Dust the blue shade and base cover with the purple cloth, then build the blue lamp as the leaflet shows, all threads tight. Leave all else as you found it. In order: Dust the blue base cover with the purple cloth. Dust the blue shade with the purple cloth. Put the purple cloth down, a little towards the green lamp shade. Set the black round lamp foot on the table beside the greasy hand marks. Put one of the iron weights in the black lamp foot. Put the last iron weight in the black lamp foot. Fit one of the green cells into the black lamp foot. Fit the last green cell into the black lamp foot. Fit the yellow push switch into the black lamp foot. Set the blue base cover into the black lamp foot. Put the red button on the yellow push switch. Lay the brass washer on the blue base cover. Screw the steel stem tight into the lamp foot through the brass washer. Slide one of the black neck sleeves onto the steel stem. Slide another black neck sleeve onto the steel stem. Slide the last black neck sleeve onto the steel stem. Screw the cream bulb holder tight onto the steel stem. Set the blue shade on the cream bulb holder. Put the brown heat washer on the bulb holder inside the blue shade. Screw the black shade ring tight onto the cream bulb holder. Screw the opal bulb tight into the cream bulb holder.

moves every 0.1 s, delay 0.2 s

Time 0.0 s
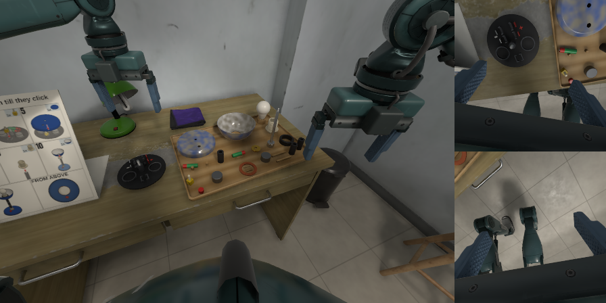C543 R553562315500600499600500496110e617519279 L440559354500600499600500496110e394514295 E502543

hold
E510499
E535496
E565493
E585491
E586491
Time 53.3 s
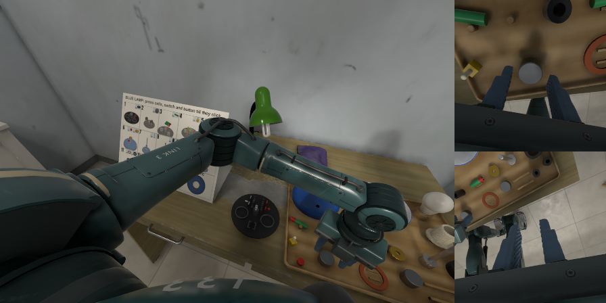C540 R620557268500600500584500446026e627529198 L561621294500600500575500434046e494556327 E528540

L500505500
hold
hold
L500500500500500500460
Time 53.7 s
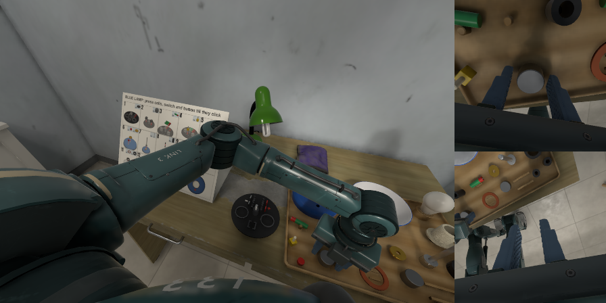C540 R620557268500600500584500446026e627529198 L561625294500600500575500434046e494557327 E528540

L500500500500500500460
L500500500500500500460
hold
hold
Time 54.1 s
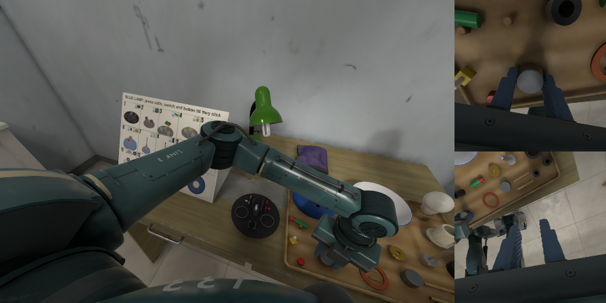C540 R620557268500600500584500446026e627529198 L561625294500600500575500434033e494557327 E528540

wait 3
L500488500
L500474500
L497463502499499500500
L492460506499496500500
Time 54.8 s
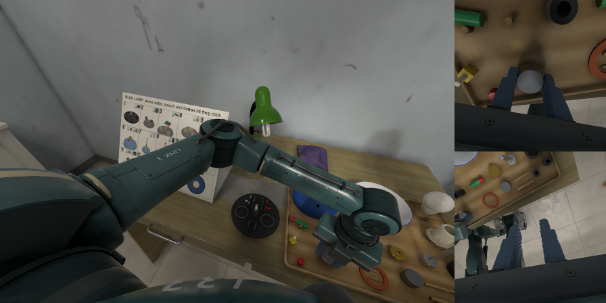C540 R619557268500600500584500446026e627529198 L561622294500600500575500434033e494557327 E528540

L479474518500488500500
L465492528500480500500e463493521
L459503534500477500500
L459506534500477501500
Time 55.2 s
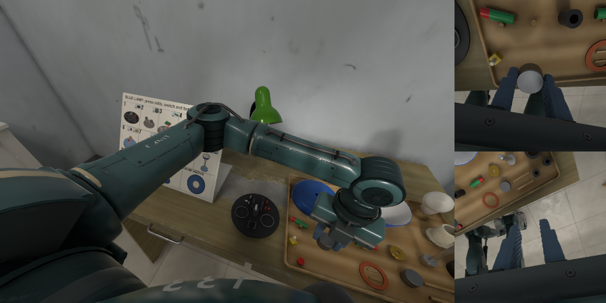C540 R619557268500600500584500446026e627529199 L554609300501600500583500444033e489550332 E528540

L460507533499478501500
L461507531500479500500
L471509524500484500500
L481511516500489500500
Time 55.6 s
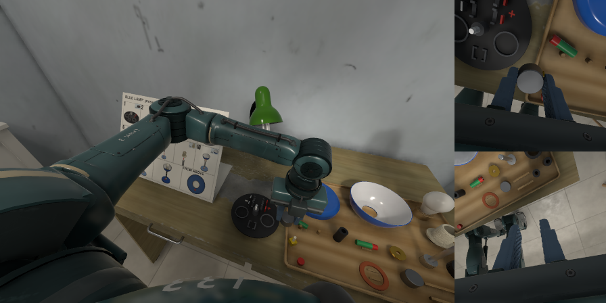C540 R620557268500600500584500446026e627529198 L536612314500600499597500476033e468550339 E528540

L491513507500494501500e490502501
L497512502
L500507500
hold
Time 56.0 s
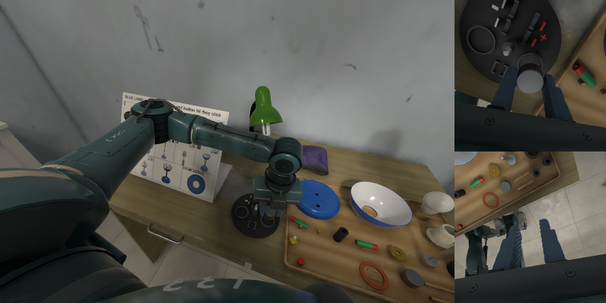C540 R620557268500600500584500446026e627529198 L529617320500600499600500491033e457552341 E528540

hold
hold
L501507500
L500514500501500499500
L500514500
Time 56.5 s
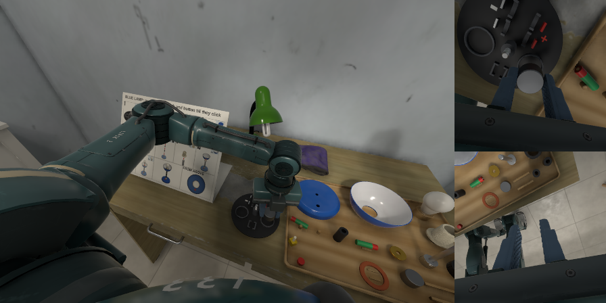C540 R620557268500600500584500446026e627529198 L529618320500600500600500490033e457553341 E528540

L500510500
L500508500
L500507500
hold
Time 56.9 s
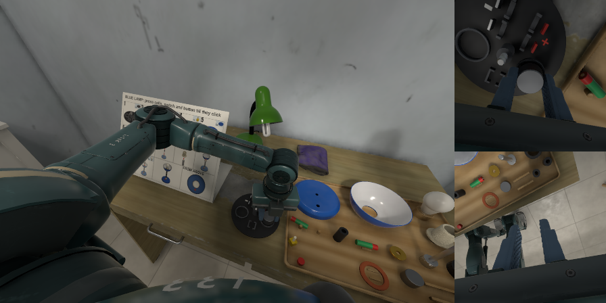C540 R620557268500600500584500446026e627529198 L529624320501600500600499490033e457556340 E528540

L500501500
hold
hold
E492501
E469503
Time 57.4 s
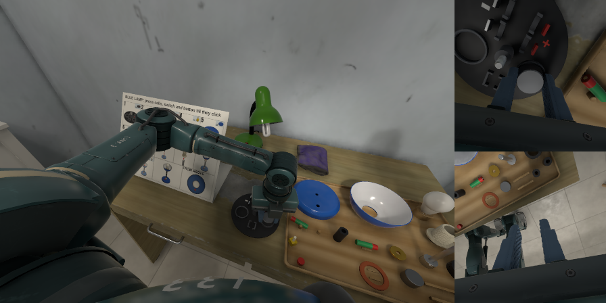C540 R620557268500600500584500446026e627529198 L529625320501600500600500490033e457557340 E528540

E437506
E405509
E381512
E372513
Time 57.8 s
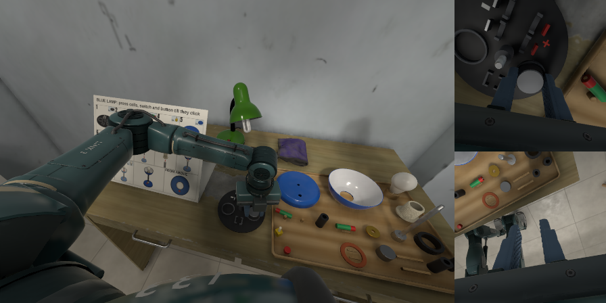C541 R612557287500600500592500460026e631529220 L514625324500600501600500507033e440557332 E519541

E380512
E402510
E435506
hold
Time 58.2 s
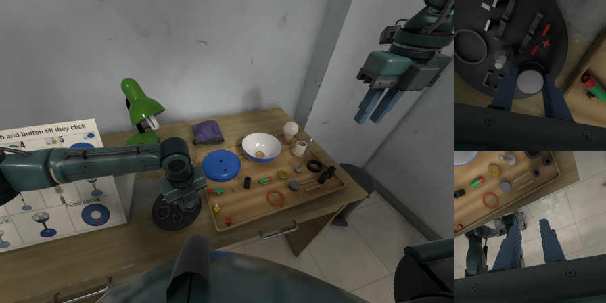C544 R568556338500600500599500513026e619528290 L465624319500600501582500557033e398556289 E488544

hold
hold
hold
hold
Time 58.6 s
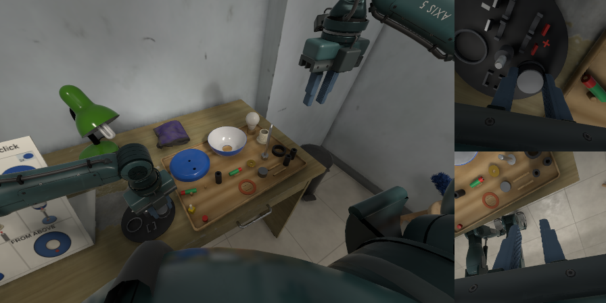C545 R550555348500600500596500529026e608528309 L452624313500600501572500570033e390555271 E478545

hold
R495511500500502500520 L500501500500500500510
R490524500500504500500 L500501500500500500509
R486537501500507500500
R482546501500509500500
R479551500500509500500
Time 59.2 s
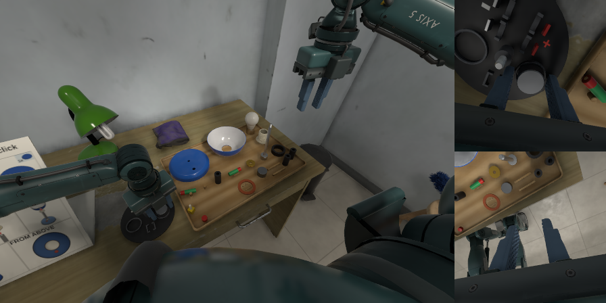C545 R548560349500600500596500527036e608529310 L451624313500600501572500570042e390556271 E478545

R479551500500509500500e492508510 L500497500
R479552500500509500500e489507512 L500485500
R479551501500509501500e486508514 L496471499
R482545501500508501500 L482464492
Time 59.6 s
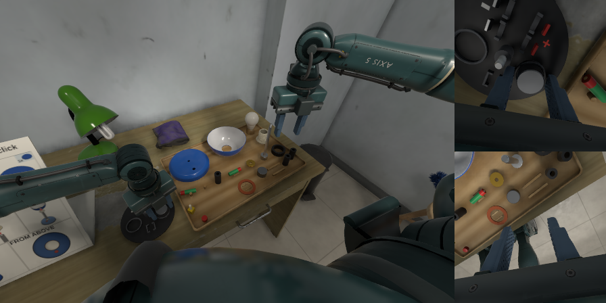C545 R539582348501600500599499513046e605533314 L451624313500600501572500570042e390555271 E478545

R485536500500507500500 L468462485
R490523500500504500500 L461463481
R495512500501502501500 L459463481
R498505500 L458463481499500500500
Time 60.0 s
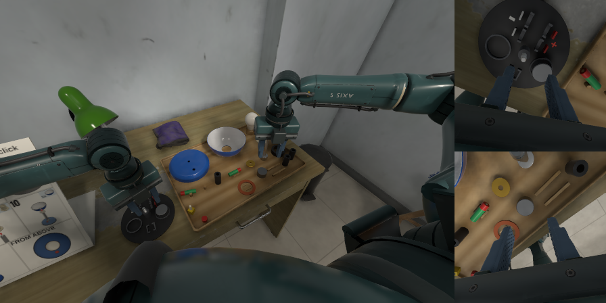C545 R531603349501600499600499500046e599537320 L444610309500600501572499570042e383548265 E478545

R500501500500500500500 L458463481
R500500500 L458464480
L459464481e486484459
L458463481
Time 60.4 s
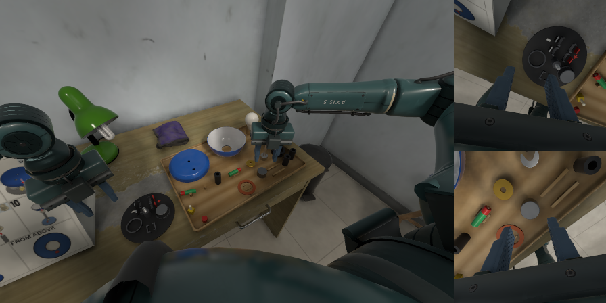C545 R530606349500600500600500499046e598538321 L425593301500600501571499570042e372541247 E478545

L458464481
L458464481
L458464481
L460466481
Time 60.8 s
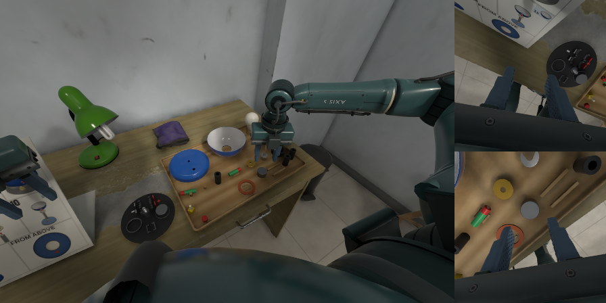C545 R530606349500600500600500499046e598538321 L407577293500600501572499570042e367535229 E478545

L464469483
L473476488
L483485492
L489491495
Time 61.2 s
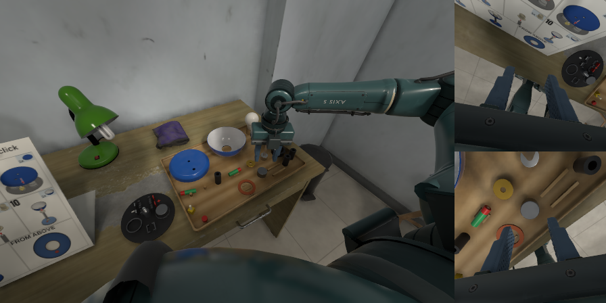C545 R530606349500600500600500499046e598538321 L389561285500600501572499570042e366533217 E478545

L492493497
L495496499
hold
hold
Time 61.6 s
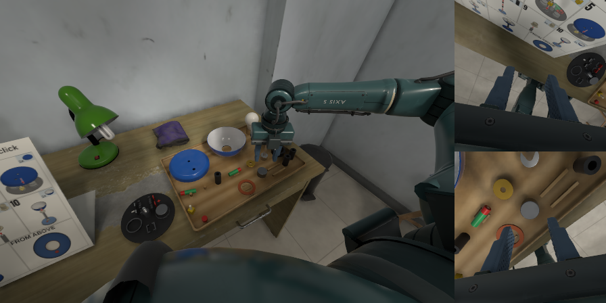C545 R530606349500600500600500499046e598538321 L383556282500600500572500570042e366532215 E478545

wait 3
L501501501
hold
L500500500
hold
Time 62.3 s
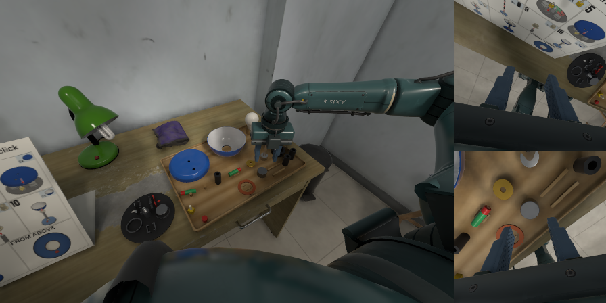C545 R530606349500600500600500499046e598538321 L383556282500600500571500570042e366532215 E478545

hold
R500511501
R500523502
R500527502
R499525501
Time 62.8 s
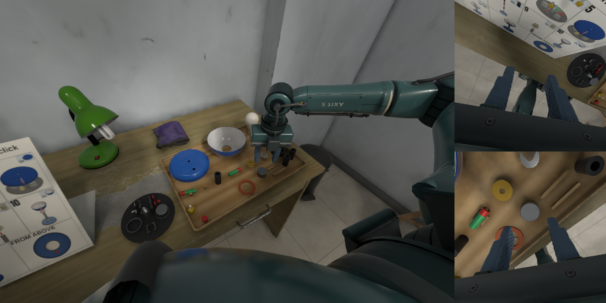C545 R530610349500600500600500499046e598539321 L383556282500600500571500570042e366532215 E478545

R500521500
R500518500
R500514500e498500502
R500510500e497500501 Le501497500
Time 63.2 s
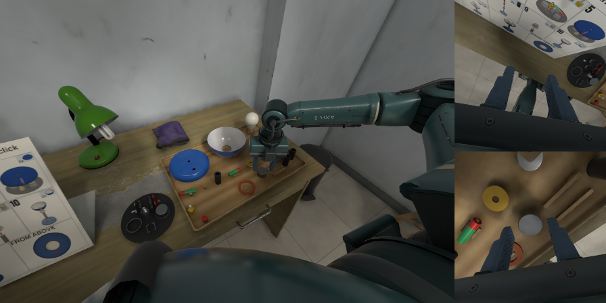C545 R530620349500600500600500499046e596543322 L383556282500600500571500570042e366532215 E478545

hold
R500502500
hold
R500500500500500500460
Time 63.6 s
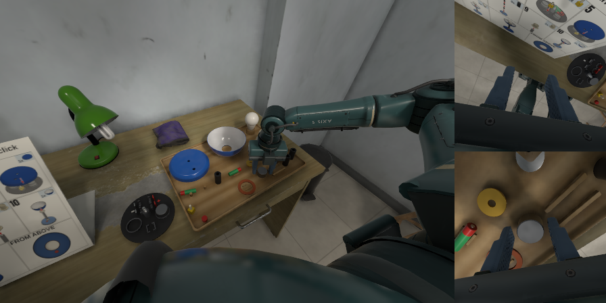C545 R530623349500600500600500499046e595543323 L383556282500600500571500570042e366531215 E478545

R500499500500500500460
R500499500500500500460
R500500500500500500466
hold
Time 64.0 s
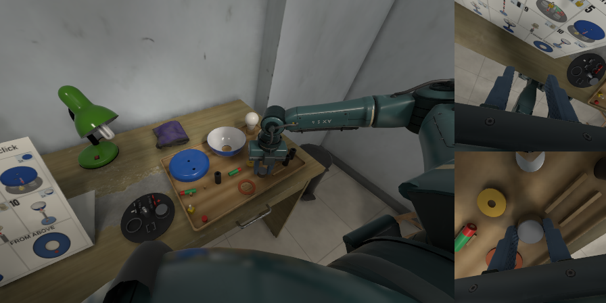C545 R530624349500600500600500499033e595543323 L383556282500600500571500570042e366531215 E478545

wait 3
R500485500
R498470499
R489463494
R478464489
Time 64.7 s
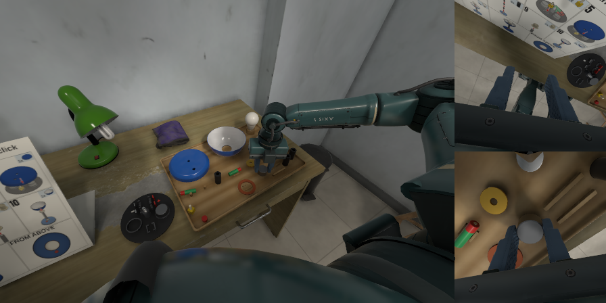C545 R529619349500600500600500499033e596543322 L383556282500600500571500570042e366531215 E478545

R462476482
R450492476e460494523
R444500473e454496524
R444500473e450499521
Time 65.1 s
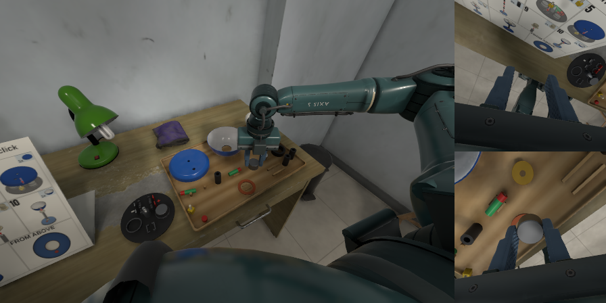C545 R517607343500600500600500499033e591539326 L383556282500600500571500570042e366531215 E478545

R445500474e449501517
R444500474e444501513
R445500473 Le500499500
R445499474
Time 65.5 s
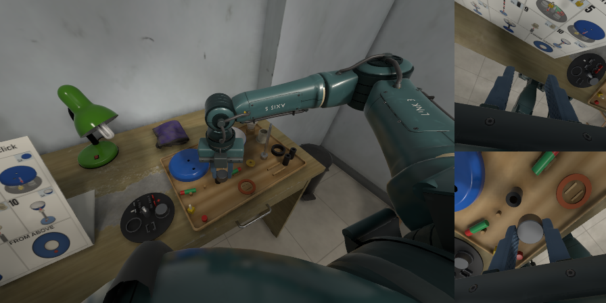C545 R492607331500600500600500499033e568537335 L383555282500600500571500570042e366531215 E478545

R446499474
R446500473
R445499474
R445500473
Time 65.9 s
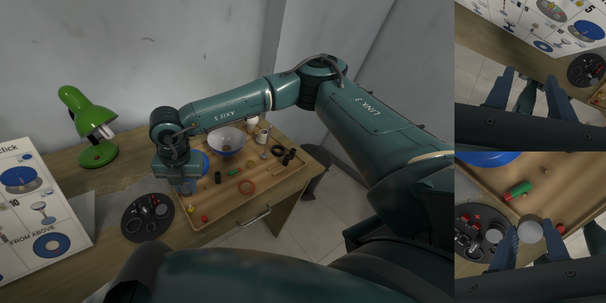C545 R468607319500600500600500499033e542538337 L383556282500600500571500570042e367531215 E478545

R445500474
R448501476
R460509481
R476518489
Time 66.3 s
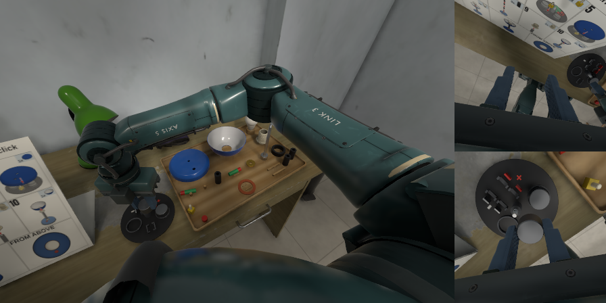C545 R443607307501600500600499499033e517540330 L383556282500600500571500570042e367531215 E478545

R489520496
R497516500
R500509501
hold
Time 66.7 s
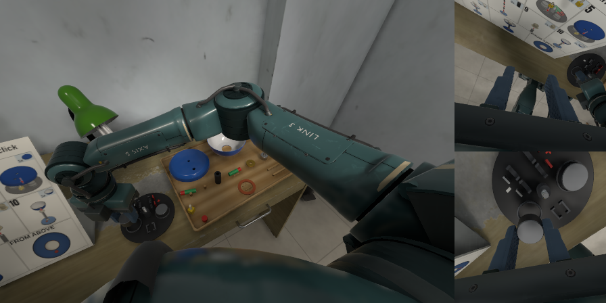C545 R434614303500600500600500499033e505544323 L383556282500600500571500570042e367531215 E478545

hold
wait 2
R500507501
R500514502501500500500
R500514502
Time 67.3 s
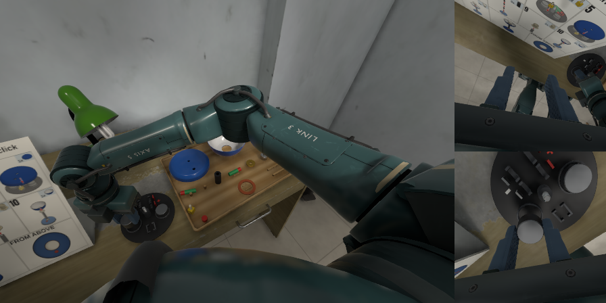C545 R434616303500600500600500499033e505546323 L383556282500600500571500570042e366531215 E478545

R500510501
R500508500
R500507500
R500504500
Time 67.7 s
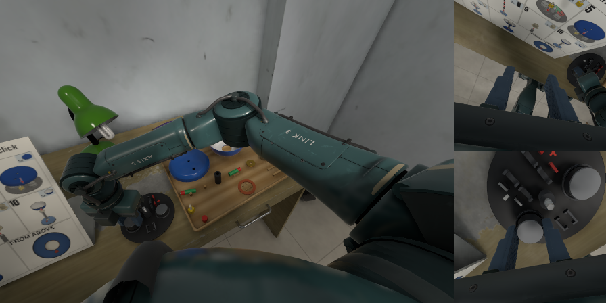C545 R434622304500600501600500499033e504549322 L383556282500600500571500570042e367531215 E478545

hold
hold
R500501500500500500510
R500501500500500500509
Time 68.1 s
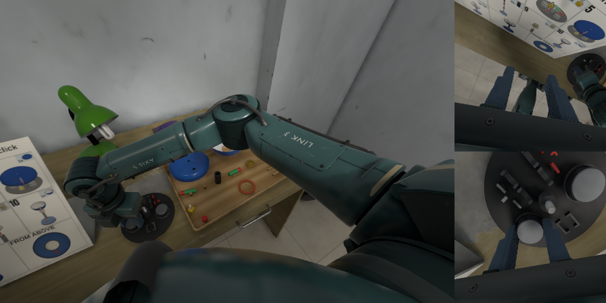C545 R434623304500600501600500499033e504550322 L383556282500600500571500570042e366531215 E478545

hold
hold
R500491500
R500476500
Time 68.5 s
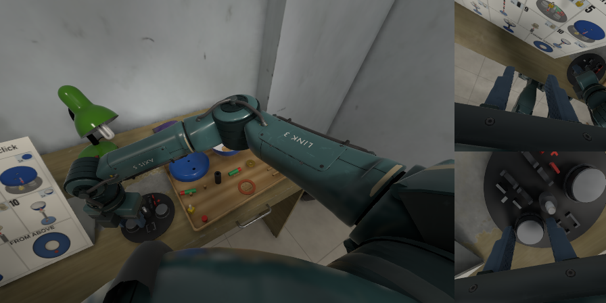C545 R434624304500600501600500499042e504550322 L383556282500600500571500570042e366531215 E478545

R507466505500499500518
R521465513500495500500
R535474523500492499500
R545488529499490499500
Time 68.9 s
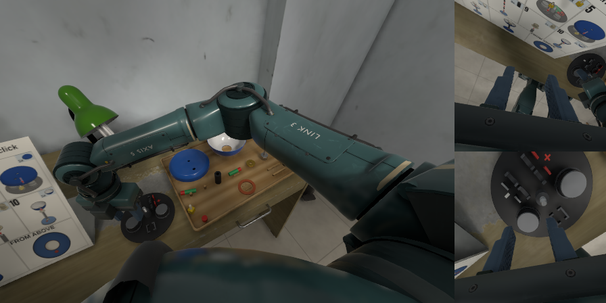C545 R436613305500600501600500501047e506545324 L383556282500600500571500570042e367531215 E478545

R551496533499488499500
R552499533500487500500
R552499534500487500500
R551499533499488499500
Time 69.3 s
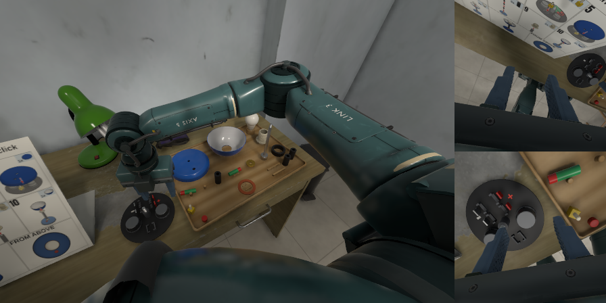C545 R456607318500600500599500517060e525540333 L383556282500600500571500570042e367531215 E478545

R552499534500488499500
R552499533500488499500
R551499533500488499500
R550499533500488499500
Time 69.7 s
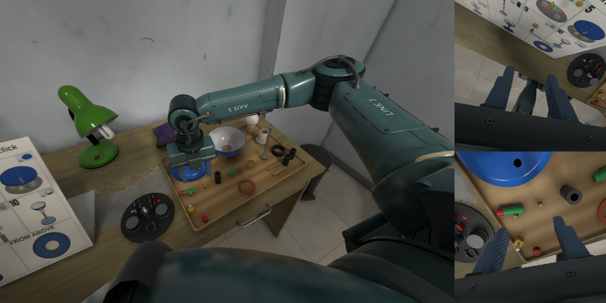C545 R479607333500600500593500536060e550538337 L383556282500600500571500570042e367531215 E478545

R545499529500489500500
R535499522500492500500e528497492
R523499515500495499500
R514499510500497499500
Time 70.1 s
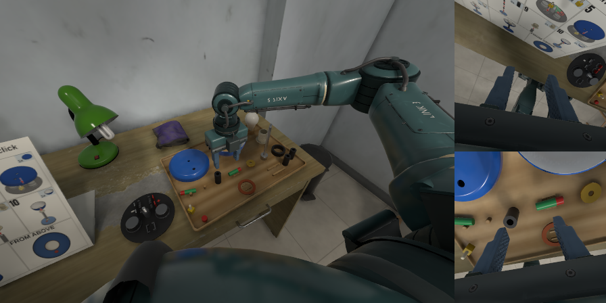C545 R500606347500600500586501551060e571538334 L383556282500600500571500570042e366531215 E478545

R508500505500498500500
hold
hold
R499500500
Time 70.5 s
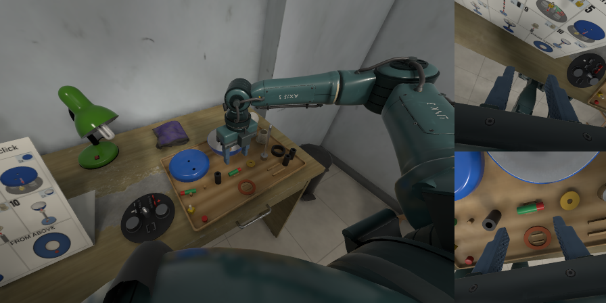C545 R506606350500600500584500555060e577538332 L383556282500600500571500570042e366532215 E478545

hold
R500506501
R500517501
R499525501
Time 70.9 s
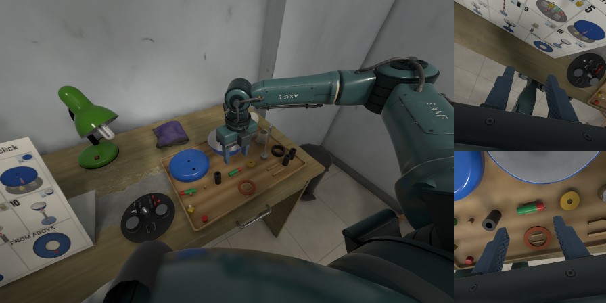C545 R506607350500600500584500555060e577538332 L383556282500600500571500570042e366532215 E478545

R500527501
R500523501
R500519500
R500515500
